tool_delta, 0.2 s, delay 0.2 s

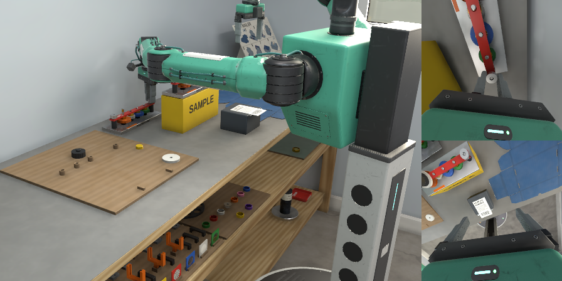R 150 311 1778, 0 100 0, 69 0 72, 110. L -222 568 1814, 0 100 0, -60 0 80, 25. Base. Camera 1496, 1 38 93, 100 -3 0

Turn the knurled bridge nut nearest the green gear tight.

R500500500500500500500 L500499500500500608475 B500500500
